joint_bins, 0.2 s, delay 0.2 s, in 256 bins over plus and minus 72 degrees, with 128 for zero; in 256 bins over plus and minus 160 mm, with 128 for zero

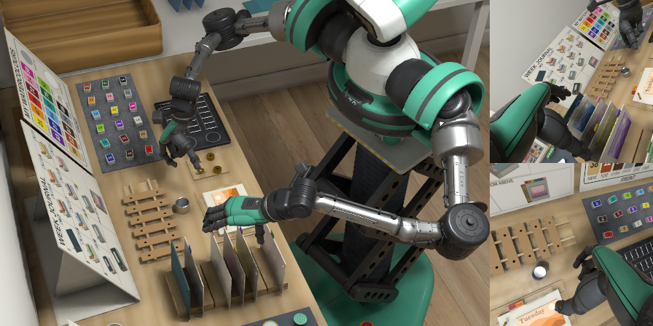R joints 45 60 -41 115 62 -96 115, 456 -236 97, -6 55 -83, 30 -79 -54, 43, tips 15 3 125, 16 80 113, 6 44 75, -10 40 66, -22 39 59. L joints 70 52 -58 105 84 -54 -9, 539 90 206, 12 -19 -98, -56 80 -22, 96, tips 15 12 123, 21 -106 124, 4 -106 125, -13 -107 122, -28 -104 102. Torso joints 243. Base. Camera 1242 1022 1553, -44 -56 -70, -79 61 1

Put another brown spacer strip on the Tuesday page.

125 135 128 132 120 145 109 68 129 133 122 128 128 128 128 128 128 128 128 128 128 128 128 128 128 128 128 128 128 128 255 128 128 128 128 128 128 128 128 128 128 128 128 128 128 128 128 128 128 128
